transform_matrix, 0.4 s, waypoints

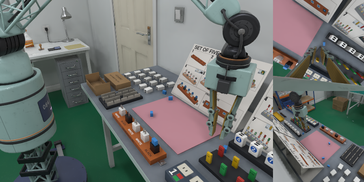R 864 -367 95, -3 1 -100, 76 -65 -3, 22. Base. Camera 573 -895 536, 3 89 -45, 100 -6 -5
matrix: 0.652 0.758 -0.028 0.864 0.758 -0.652 0.006 -0.367 -0.013 -0.025 -1.000 0.095; gripper: 0.022
base: 0.000 0.000 0.000

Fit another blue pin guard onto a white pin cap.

matrix: 0.583 0.813 0.000 0.901 0.813 -0.583 0.004 -0.369 0.003 -0.003 -1.000 0.047
